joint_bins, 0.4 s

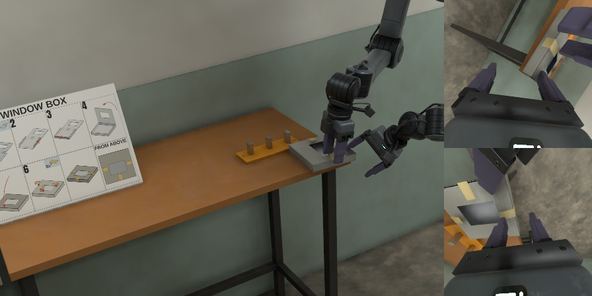R joints 8 7 -32 95 11 -97 28, 445 -116 846, 9 -12 -99, 14 98 -11, 46. L joints 28 23 -88 90 -2 -25 -51, 352 -112 798, 35 -67 -66, 31 -58 75, 87. Torso joints 523. Base. Camera 1454 1162 1709, -41 -79 -45, -86 50 -9

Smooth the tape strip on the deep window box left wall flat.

127 128 129 124 128 133 127 126 128 128 128 128 128 128 128 233 128 128 128 128
